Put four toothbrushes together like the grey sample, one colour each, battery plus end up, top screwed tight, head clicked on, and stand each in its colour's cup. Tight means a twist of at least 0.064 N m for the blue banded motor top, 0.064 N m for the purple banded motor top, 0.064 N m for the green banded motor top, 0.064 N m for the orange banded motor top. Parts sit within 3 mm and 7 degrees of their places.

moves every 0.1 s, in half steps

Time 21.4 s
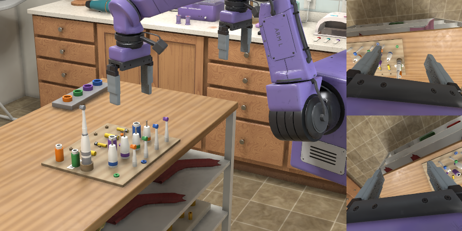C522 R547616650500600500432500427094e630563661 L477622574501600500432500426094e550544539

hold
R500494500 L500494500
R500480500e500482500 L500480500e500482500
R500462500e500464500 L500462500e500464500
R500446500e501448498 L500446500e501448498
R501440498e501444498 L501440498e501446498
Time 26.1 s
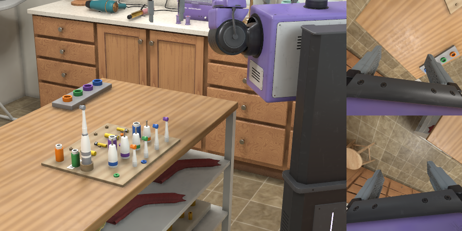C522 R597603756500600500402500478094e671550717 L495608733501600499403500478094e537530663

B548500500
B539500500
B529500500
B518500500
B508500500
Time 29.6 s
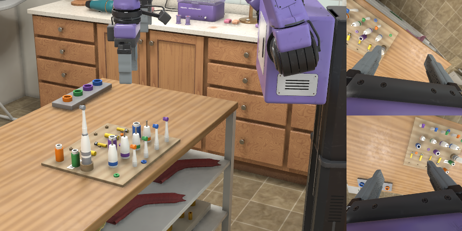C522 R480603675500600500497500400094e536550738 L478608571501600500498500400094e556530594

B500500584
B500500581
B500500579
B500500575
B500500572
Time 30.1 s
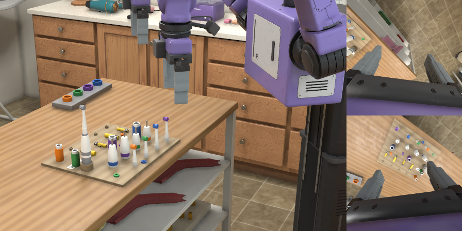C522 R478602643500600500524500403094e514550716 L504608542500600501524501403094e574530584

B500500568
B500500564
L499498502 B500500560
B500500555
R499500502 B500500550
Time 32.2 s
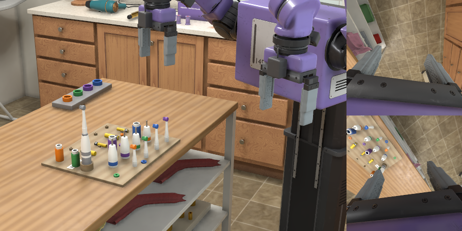C522 R492603592498600498562499421094e495550677 L558608512500600501562500422094e603530579

R458512473485506512500e495504502
R447516463480508517500e495506502
R439516457475510518500e494506503
R431516450469510520500e491510504
R422514446464510522500e490512506
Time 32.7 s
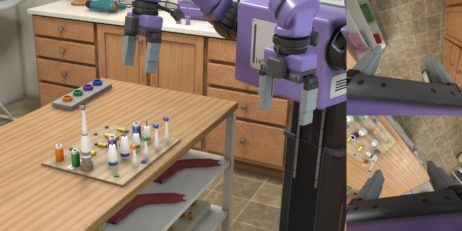C522 R479607583486597482557493418094e494552677 L558608512500600501562500422094e603530579

R416512440459510521500e487514507
R414508436455508521500e486516506
R415504430452508522500e483518507
R416498428448506522500e483520507
R420494429444504520500e483520507
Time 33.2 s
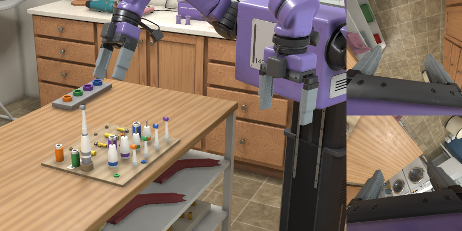C522 R461608569470583453554474420094e491555677 L558608512500600501562500422094e603530579

R427488432441500517500e483520511
R439482436438496515500e482522513
R449480442438490510500e482524513
R464478447437484508500e483524511
R479474455438476506500e485524512
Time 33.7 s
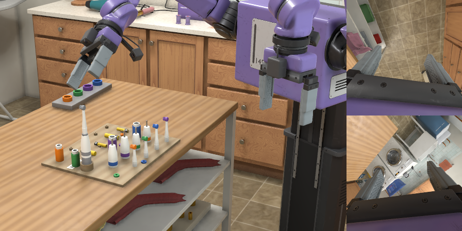C522 R450605556468552421561448440094e487560679 L558608512500600501562500422094e603530579

R494466461443468510500e485522510
R508450468449456528500
R525430475458442555500e497504501
R542418484469428585500e505494496
R564422495482418611500e511484492
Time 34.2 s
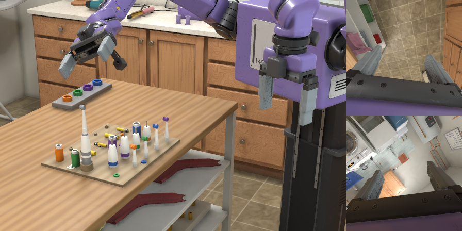C522 R454592550493517402592463487094e486562680 L558608512500600501562500422094e603530579

R578448511495412626500e515480490
R579482530503410631500
R568516552514410627500
R549546571525412620500
R523564589536416612500e518476487
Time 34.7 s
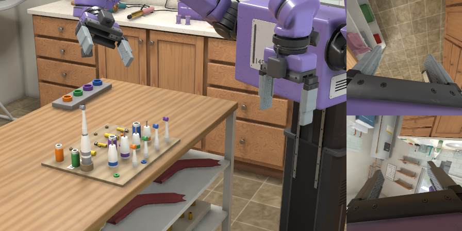C522 R467590557532533411580541544094e490557678 L558608512500600501562500422094e603530579

R497570605543420602500e517480489
R470568617551426592500e516482491
R447560626554434583500e517482489
R434546630557442573500e517482489
R426530628557452564500e516484491
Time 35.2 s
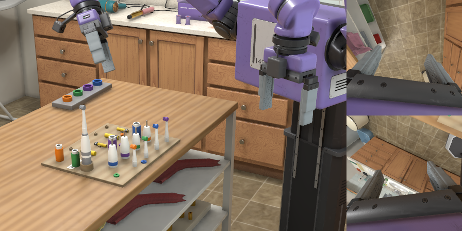C522 R459605584529585455504545589094e493553676 L558608512500600501562500422094e603530579

R425512621554458556500e515484492
R428500611552466548500e514488491
R435490597547472540500e513488493
R445484582540480532500e510492494
R457482564531486523500
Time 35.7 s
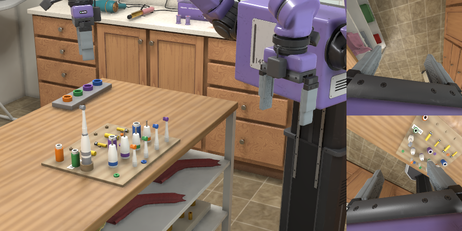C522 R445604606505600492474509596094e496550675 L558608512500600501562500422094e603530579

R470486545523490517500
R482490526513494509500
hold
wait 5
R501498498
hold
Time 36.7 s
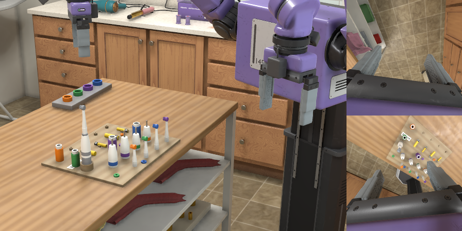C522 R442603611500600500471500596094e496550674 L558608512500600501562500422094e603530579

hold
hold
R496516503500500500460
R488536505500500500460
R479566509500500500460
R469588511500500500486
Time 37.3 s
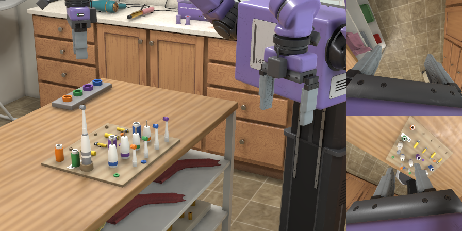C522 R441606611500600500471500596043e495551675 L559608512500600501562500422094e603530579

R464608513
R459618513
R459624514
R458626516
R458626516
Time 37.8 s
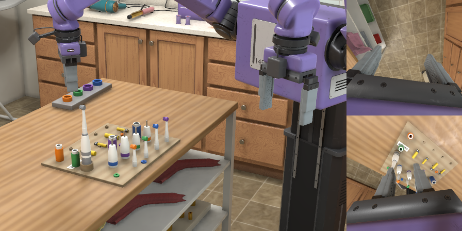C522 R432632614501600500471500596040e488561674 L558608512500600501562500422094e603530579

R458626516
R457626513
R459624514
R462618512
R468606510
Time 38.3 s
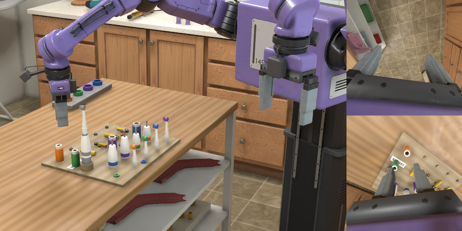C522 R424656617501600500471500596040e482576670 L558608512500600501562500422094e603530579

R476584508
R486560506
R493532501
R498514499
hold
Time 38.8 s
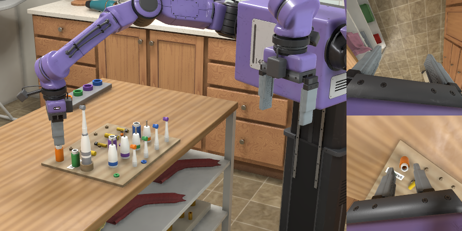C522 R420671618500600500471500596040e480585667 L558608512500600501562500422094e603530579

R500500500
hold
R499502502
R499512502502500501500
R499526502
R500540500
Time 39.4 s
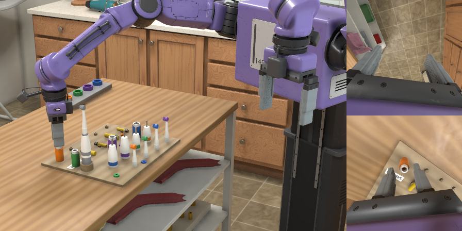C522 R420672618500600500471500596040e480586667 L558608512500600501562500422094e603530579

R500548500
R501542498
R500532500
R500518500
hold
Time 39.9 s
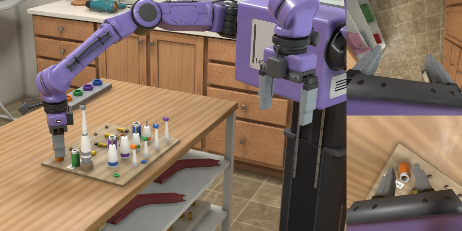C522 R420681618500600501471499596040e480591665 L558608512500600501562500422094e603530579

R500502500
R500500500500500500477
hold
hold
hold
R502500501
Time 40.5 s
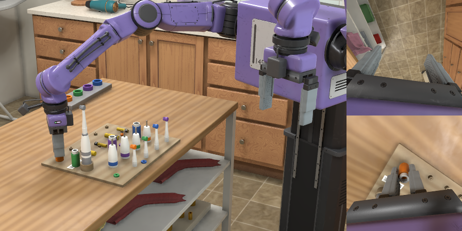C522 R420681618500600501471499596023e480592665 L558608512500600501562500422094e603530579

R502500501500500500493
hold
hold
R500486500500500500504
R500472504
R497464523500506500500
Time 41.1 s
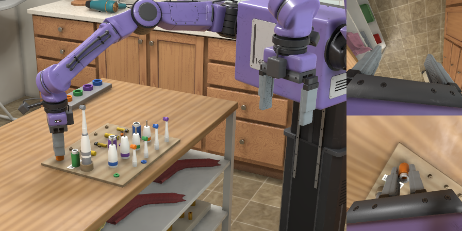C522 R420680618500600501471499596023e480590666 L558608512500600501562500422094e603530579

R494466549500512500500
R489474585500518500500
R484482611500522500500
R483488631500524500500
R482492637500526500500
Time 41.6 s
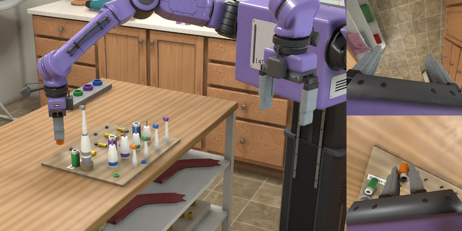C522 R417674636499600500483500599023e479580679 L558608512500600501562500422094e603530579

R483492640501528498500
R483492640501528498500
R483492640501528498500
R483494640500526500500
R482494642500526500500e512500585
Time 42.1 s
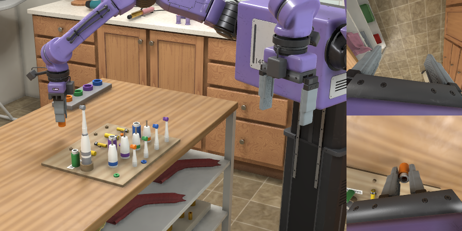C522 R414673662500600500501500600023e479576697 L558608512500600501562500422094e603530579

R482494642500526500500
R482492642500528500500
R483492640502528501500
R483492640503526499500
R484494638503526499500
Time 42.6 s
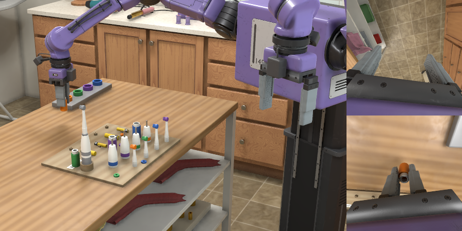C522 R410671696500600500523500597023e482578713 L558608512500600501562500422094e603530579

R483494640500526500500
R483494640500526500500
R482494633500526500500
R484494620502524501500
R488494595502518501500
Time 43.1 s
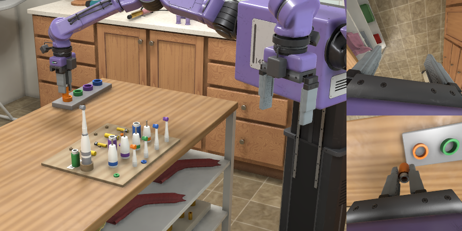C522 R406670725500600500541500591023e484584721 L558608512500600501562500422094e603530579

R491496568502512501500
R496498538
R498498517500504500500
R498498504500502500500
hold
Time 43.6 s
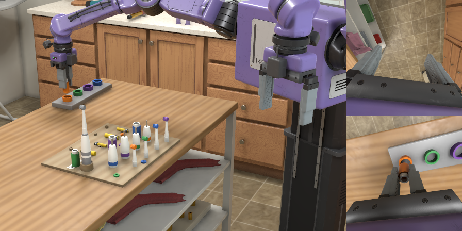C522 R405669734500600500547500588023e484588722 L558608512500600501562500422094e603530579

hold
R502512501
R504526505
R504536505
R503540504
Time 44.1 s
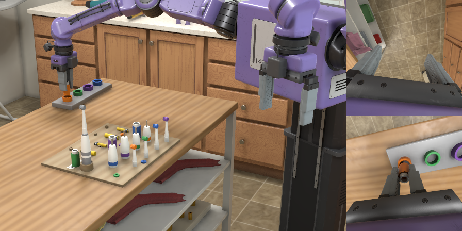C522 R405672734500600500547500588023e483590722 L558608512500600501562500422094e603530579

R500534500
R500526500
R500514500
R500506500
hold
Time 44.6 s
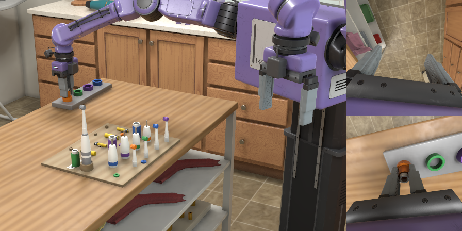C522 R405678734500600500547500588023e482593721 L558608512500600501562500422094e603530579

hold
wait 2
R500500500500500500515
R500500500500500500513
hold
hold
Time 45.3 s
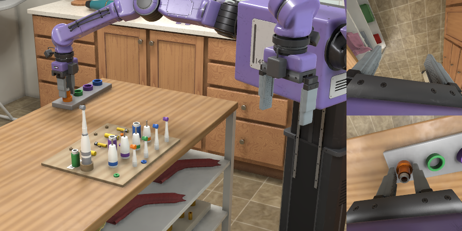C522 R405678734500600500547500588036e482593720 L558608512500600501562500422094e603530579

R501496498
R501482498
R501466498
R502456496
R504454488498502499504
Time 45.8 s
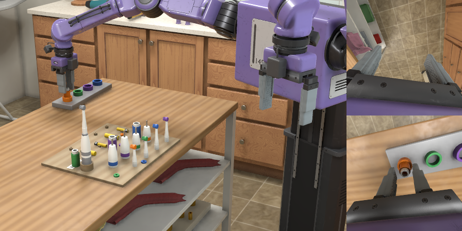C522 R405673734500600500547500588037e483590722 L558608512500600501562500422094e603530579

R509464466496506498500
R515474438494508495500
R522486407492512494500
R527492385492514494500
R531498372490516493500
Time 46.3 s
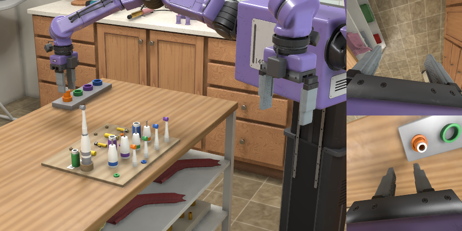C522 R409668717503600496553502585040e485582722 L558608512500600501562500422094e603530579

R531498365490516493500
R531500365490516493500
R531502365490516493500
R531502365489516492500
R531502365489516490500
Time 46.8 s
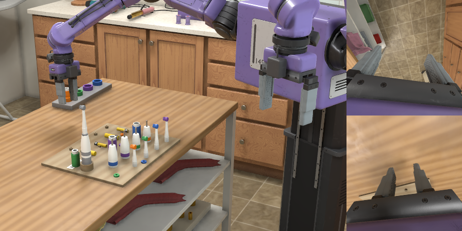C522 R415669692506599489562505578040e484575714 L558608512500600501562500422094e603530579

R532502366489516490500
R531502365491516491500
R532502366491516491500
R531502365491514491500
R531502365491514491500
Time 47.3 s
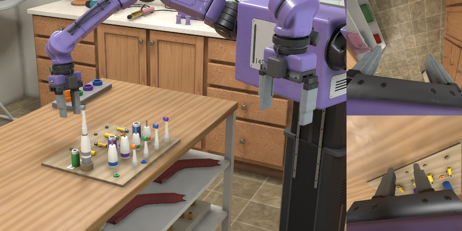C522 R422669660512597481572504569040e481573702 L558608512500600501562500422094e603530579

R531502365491514491500
R530500366491516491500
R530500366491516491500
R530500366489516490500
R531502367491514491500
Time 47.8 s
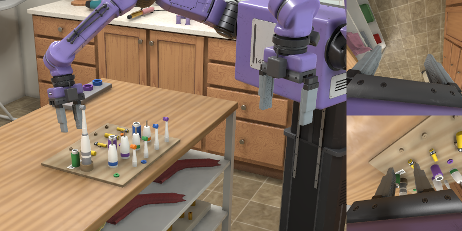C522 R428670631517595474580503560040e480574687 L558608512500600501562500422094e603530579

R530502375492514489500
R526500387493512492500
R520500411495510493500
R514500435496508495500
R508500463
